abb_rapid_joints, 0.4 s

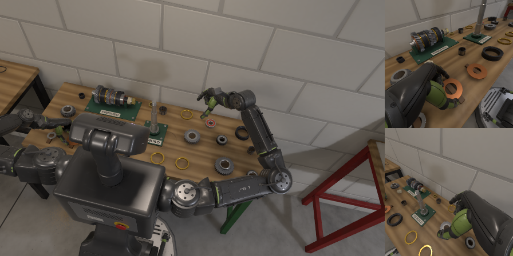R joints 88 67 -61 108 107 -69 33, 450 -196 1079, -15 49 -86, 94 34 3, 54, tips 15 0 124, 15 94 126, 6 44 74, -10 40 66, -21 39 59. L joints 76 99 -105 109 138 -39 -38, 321 361 805, -19 -48 -86, -93 38 -1, 41, tips 15 -8 125, 15 -85 126, 6 -43 75, -10 -40 67, -21 -39 60. Torso joints 342. Base. Camera -280 -214 1895, 60 3 -80, 20 -97 12
T_ROB_R: MoveAbsJ [88.2,66.8,-61.2,108.1,106.6,-68.7,33.5], vmax, fine, tool0;
T_ROB_R: g_MoveTo 54.4;
T_ROB_R: Set_thumb [14.7,-0.4,124.2];
T_ROB_R: Set_index [15.0,94.4,125.7];
T_ROB_R: Set_middle [6.0,43.6,74.0];
T_ROB_R: Set_ring [-9.9,40.5,65.8];
T_ROB_R: Set_little [-21.4,39.0,59.4];
T_ROB_L: MoveAbsJ [75.9,99.1,-104.7,108.6,138.0,-39.2,-38.2], vmax, fine, tool0;
T_ROB_L: g_MoveTo 40.9;
T_ROB_L: Set_thumb [15.1,-8.2,124.5];
T_ROB_L: Set_index [15.0,-84.9,125.6];
T_ROB_L: Set_middle [6.2,-43.4,74.8];
T_ROB_L: Set_ring [-9.9,-40.3,66.6];
T_ROB_L: Set_little [-21.4,-38.9,59.9];
Set_torso [342.1];
Set_base [0.0,0.0,0.0];

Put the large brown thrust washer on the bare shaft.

T_ROB_R: g_MoveTo 54.6;
T_ROB_R: Set_thumb [15.5,0.3,124.0];
T_ROB_R: Set_index [15.0,94.6,125.7];
T_ROB_R: Set_middle [6.1,43.6,74.1];
T_ROB_R: Set_ring [-9.9,40.1,65.6];
T_ROB_R: Set_little [-21.3,39.1,59.3];
T_ROB_L: MoveAbsJ [75.8,99.2,-104.7,108.8,137.9,-39.1,-38.1], vmax, fine, tool0;
T_ROB_L: g_MoveTo 34.5;
T_ROB_L: Set_thumb [15.1,-13.2,124.5];
T_ROB_L: Set_index [15.0,-80.9,125.6];
T_ROB_L: Set_middle [6.2,-43.5,74.2];
T_ROB_L: Set_ring [-10.0,-39.8,65.8];
T_ROB_L: Set_little [-21.2,-39.7,59.1];
Set_base [-0.2,-0.2,0.0];
